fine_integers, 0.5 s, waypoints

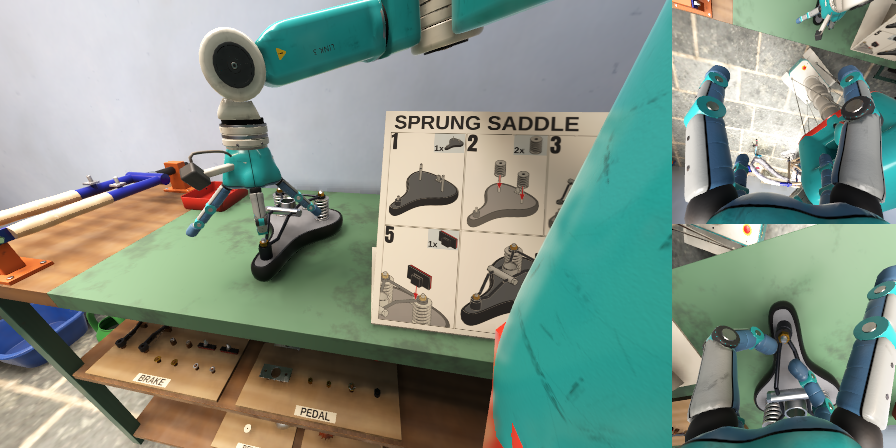R 440 -228 97, -1 1 -100, 89 -45 -1, 20, tips 0 -18 111, 96 0 109, 0 16 111, -96 0 109. L 420 -9 525, 0 0 -100, 0 -100 0, 126, tips 0 73 123, 73 0 123, 0 -73 123, -73 0 123. Base. Head -49 29. Camera 136 -69 277, 58 -66 -48, -75 -66 0
43983,-22823,9654,-26601,-16431,-3,2042,0,-1795,11089,9618,0,10863,0,1587,11053,-9615,0,10866,41953,-901,52500,-31415,-4,28,12610,0,7273,12312,7280,0,12308,0,-7279,12309,-7280,0,12308,0,0,0,-8495,4982

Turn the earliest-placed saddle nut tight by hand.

43983,-22823,7854,-26628,-16397,-3,1994,0,-1645,11123,9530,0,10901,0,1542,11028,-9612,0,10818,41893,-910,52527,-31418,-5,15,12610,0,7273,12311,7280,0,12308,0,-7279,12309,-7280,0,12308,14,0,-3,-8492,4979
